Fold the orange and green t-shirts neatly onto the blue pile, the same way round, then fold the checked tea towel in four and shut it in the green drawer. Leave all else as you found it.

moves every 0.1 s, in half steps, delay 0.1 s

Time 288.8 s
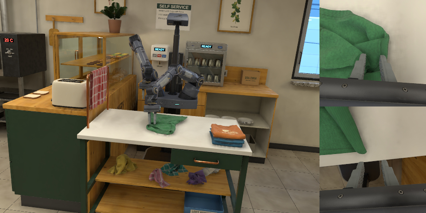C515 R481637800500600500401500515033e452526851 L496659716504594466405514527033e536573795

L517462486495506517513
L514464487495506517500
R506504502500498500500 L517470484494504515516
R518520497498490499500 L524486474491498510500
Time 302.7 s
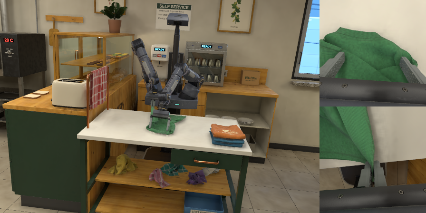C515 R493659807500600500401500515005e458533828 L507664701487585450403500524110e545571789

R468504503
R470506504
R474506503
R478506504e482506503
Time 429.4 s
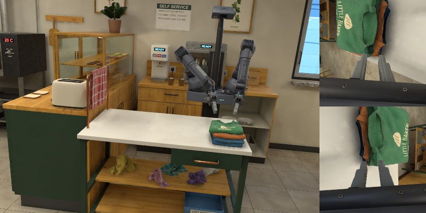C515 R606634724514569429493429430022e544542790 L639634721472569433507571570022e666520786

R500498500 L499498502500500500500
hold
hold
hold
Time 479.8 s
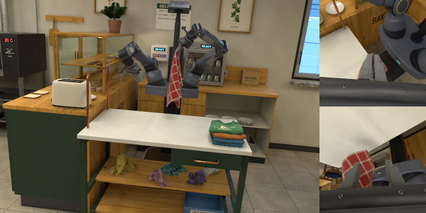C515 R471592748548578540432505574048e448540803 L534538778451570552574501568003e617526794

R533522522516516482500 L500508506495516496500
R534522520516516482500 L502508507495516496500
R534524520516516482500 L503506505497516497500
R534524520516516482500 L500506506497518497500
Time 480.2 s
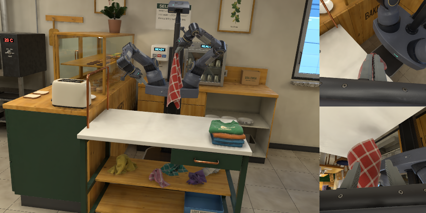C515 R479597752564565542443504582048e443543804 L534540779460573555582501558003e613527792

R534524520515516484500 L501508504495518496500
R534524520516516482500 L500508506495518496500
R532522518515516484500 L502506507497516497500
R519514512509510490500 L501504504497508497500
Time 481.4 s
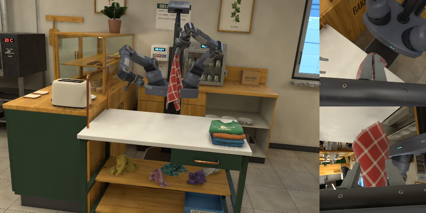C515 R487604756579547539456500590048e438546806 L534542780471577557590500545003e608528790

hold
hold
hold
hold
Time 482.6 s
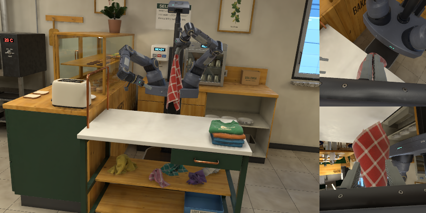C515 R487604756579547539456500590048e438547806 L534542780471577557590500545003e608528790

hold
hold
hold
hold
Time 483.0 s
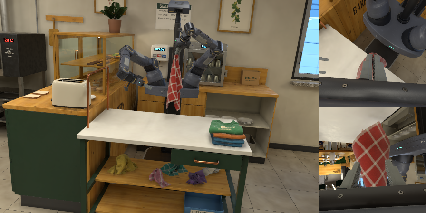C515 R487604756579547539456500590048e438547806 L534542780471577557590500545003e608528790

hold
hold
hold
hold
hold
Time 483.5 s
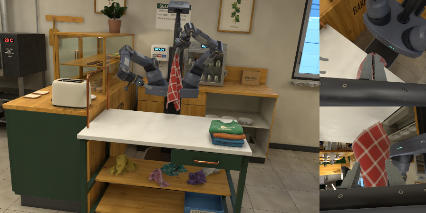C515 R487604756579547539456500590048e438547806 L534542780471577557590500545003e608528790

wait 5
R498506506493490509500 L499504489
R497514512485480516497 L495508476502498501500
R499516512482476518500 L492512471502496501500
R499516512484474518500 L493512473501494502500e484502491
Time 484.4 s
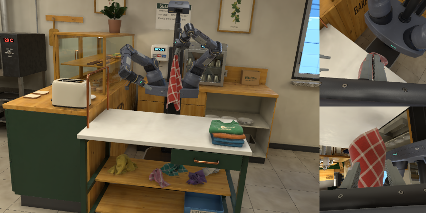C515 R487607757571556543447502585048e440545805 L533543776471576558589500546003e606529788

R497516512484476520500 L493510473501494502500e484496497
R497516512484476520496 L494508471e478494498
R499516512484476520500 L491510473502496501500e473494499
R499516512484476518500 L491510473502494501500e475492501
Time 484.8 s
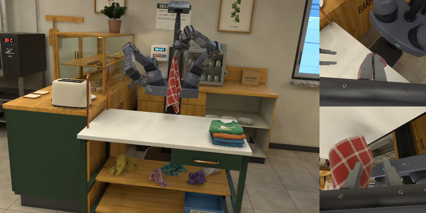C515 R486611760553570547432502573041e445541805 L531546769468575558587500548003e603528787

R497516512484476518500 L491510473e472488504
R499516512482476518500 L493510475499496502500e469480508
R503516511481478515500 L500512485e483486508
R508514509480478511497 L507514496500498500500
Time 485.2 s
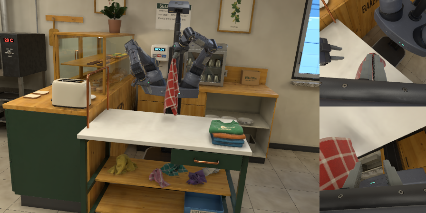C515 R486615762534582546420501560041e449535805 L529548763465574557586500552003e597525789

R509514507481478509500 L510516501500498500500
R510514507481480507500e504486507 L510516501
R510512509481480507496e502486509 L512516501500498500500
R508512509481480509500 L510516501
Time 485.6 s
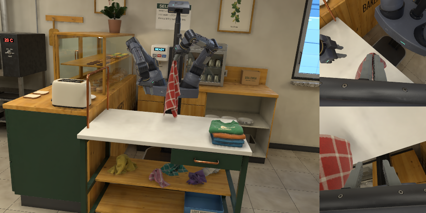C515 R488618763522590538411503546037e451531807 L531552762465574557585500552003e599525789

R510514509481480509500 L510516503500498500500
R508514509481478507500 L510516501
R508512509481478507500 L510514501500498500500
R508514509479480507500 L510516501
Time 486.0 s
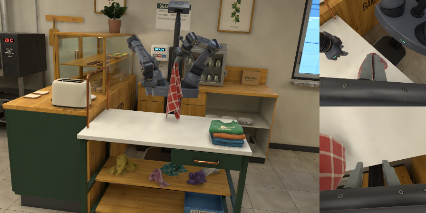C515 R490622765510596526404502528037e453526810 L533556762464574557584500554003e602525790

R510514509479480508500 L510516503
R510512509481480507500 L510516501498498499500
R510512509484482504500 L516518501
R512514510487484501500 L523518500500498500500
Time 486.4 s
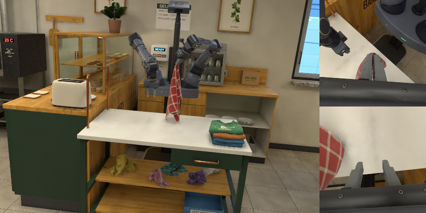C515 R492625766502599513401500514037e455522813 L536560762463574556584500555003e605525790

R514514510488484499500 L523520498
R514514510488486499500 L523520498500498500500
R514514510488486499500 L523518500
R516514511488484499500 L525518499
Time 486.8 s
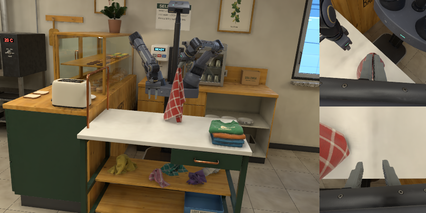C515 R494628768502600505400502504037e455521813 L540564761463574556583500556003e609526791

R514514510488484499500 L525520499500498500500
R514514510488486499500 L525522499
R514514510488486499500 L523520498
R516514511488484499500 L523520500
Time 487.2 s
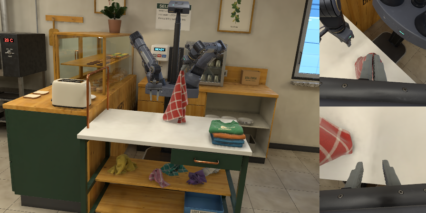C515 R498631769503600496400502492037e456520814 L546569760462574555582500557003e613527792

R514512510488486499500 L523520500500498500500
R514514510488486499500 L525520499
R514514510488484499500 L523520498500498500500
R514514510488484499500 L523520498
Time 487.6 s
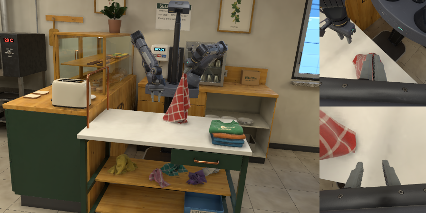C515 R501635771504599487402502480037e458518814 L551574759461574555582500558003e616528793

R514512510488486499500e507500496 L523520498500498500500
R512514510488486499500e510500495 L523520498
R512514510488486499500e518498495 L523520500
R514514510490486499500e524496495 L521520500498498499500
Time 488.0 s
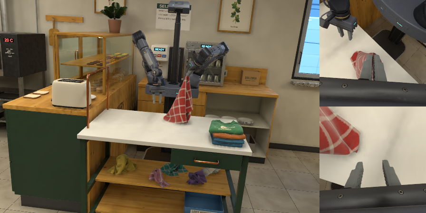C515 R504638773507598479405500469037e461518813 L556578758461574555581500558003e619529793

R508508509494490498500e516498496 L513510499
R503502505
L499498504
hold
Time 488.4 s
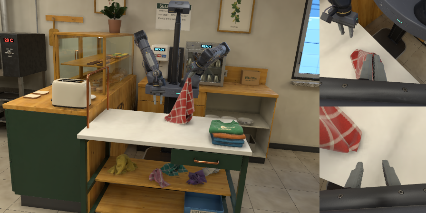C515 R505639774509597476407500464037e464517813 L558581758460574554581500559003e621529794

hold
L499498502
hold
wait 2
L489484503
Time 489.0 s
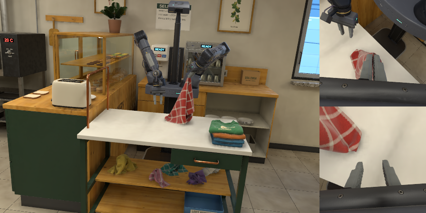C515 R505639774509597476407500464037e464517813 L559581758460574554581500559003e621529794

L480470505
L477464506
L477464506
L477464506
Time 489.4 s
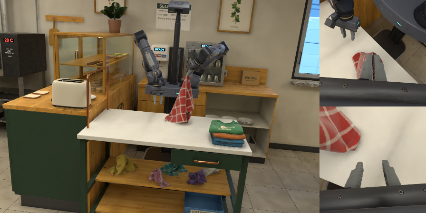C515 R505639774509597476407500464037e464517813 L555576758460574554581500559003e619528794

L475464507
L477464506
L477464506
L477464506
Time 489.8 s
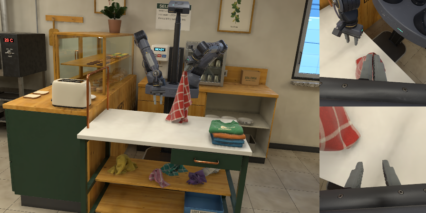C515 R505639774509597476407500464037e464517813 L550568759460575554581500559003e616526794

L477464506
L482468505
L484470506
L486472504
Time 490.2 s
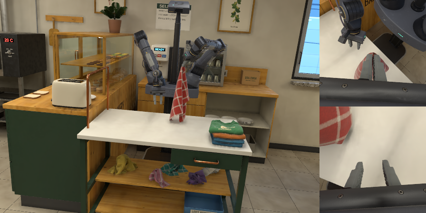C515 R505639774509597476407500464037e464517813 L545560760460574554581500559003e611524794

L486472504
L486472504
L486472504
L486472504
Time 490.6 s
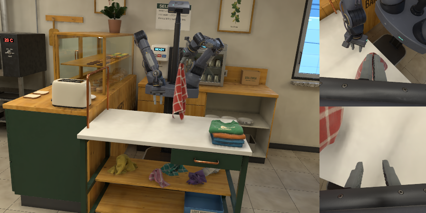C515 R505639774509597476407500464037e464517813 L543555760460575554581500559003e609523794

L486472504
L486472504
L486474504
L490484505
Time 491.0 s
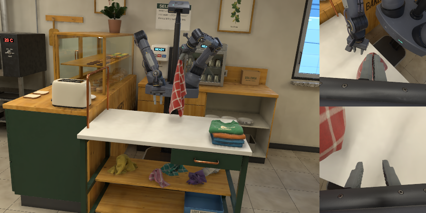C515 R505639774509597476407500464037e464517813 L539548761460574554581500559003e605522793

L499494504
hold
hold
hold
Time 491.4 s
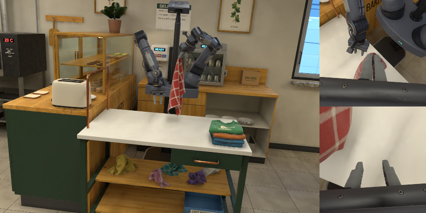C515 R505639774509597476407500464037e464517813 L539547761460574554581500559003e604522793

hold
hold
hold
hold
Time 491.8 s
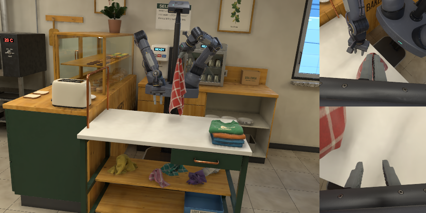C515 R505639774509597476407500464037e464517813 L539547761460574554581500559003e604522793

hold
hold
hold
hold
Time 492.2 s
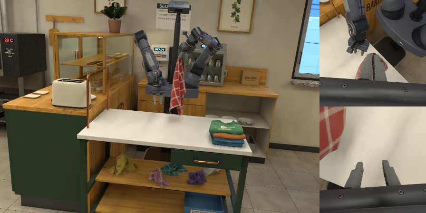C515 R505639774509597476407500464037e464517813 L539547761460574554581500559003e604522793

hold
hold
hold
hold
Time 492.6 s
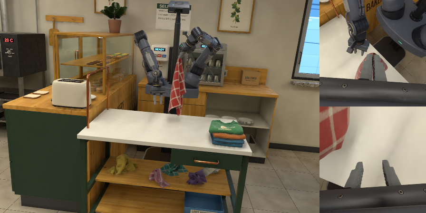C515 R505639774509597476407500464037e464517813 L539547761460574554581500559003e604522793

hold
hold
hold
hold
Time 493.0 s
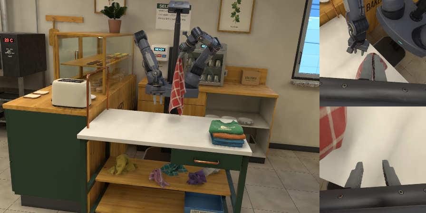C515 R505639774509597476407500464037e464517813 L539547761460574554581500559003e604522793

hold
hold
hold
hold
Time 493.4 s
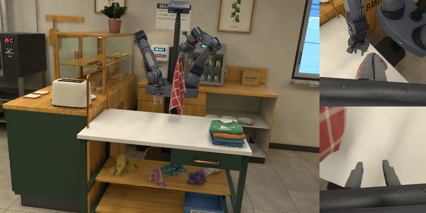C515 R505639774509597476407500464037e464517813 L539547761460574554581500559003e604522793

hold
hold
hold
hold
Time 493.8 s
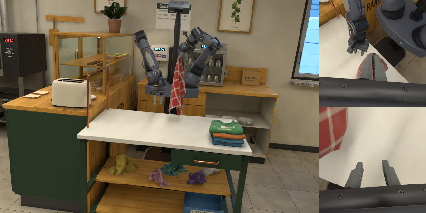C515 R505639774509597476407500464037e464517813 L539547761460574554581500559003e604522793

hold
hold
hold
hold
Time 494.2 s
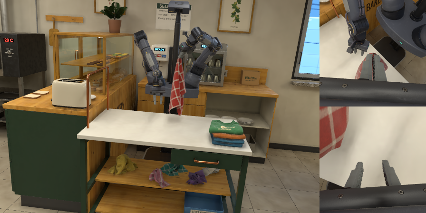C515 R505639774509597476407500464037e464517813 L539547761460574554581500559003e604522793

hold
hold
hold
hold
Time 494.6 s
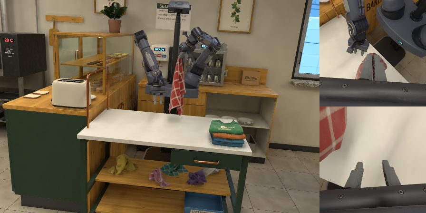C515 R505639774509597476407500464037e464517813 L539547761460574554581500559003e604522793

hold
hold
hold
hold
R483496508 L491504504
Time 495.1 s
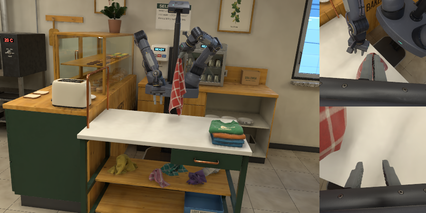C515 R505639774509597476407500464037e464517813 L539547761460574554581500559003e604522793

R466494515 L484512506
R460494518 L481516507
R460494518 L482514505
R460496518 L482514505
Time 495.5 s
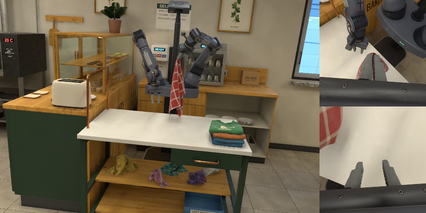C515 R500639776509597476407500464037e461516816 L536549762460574554581500559003e604522793

R460496518 L482514505
R460494516 L482514505
R462494516 L482514505
R462494518 L482516505
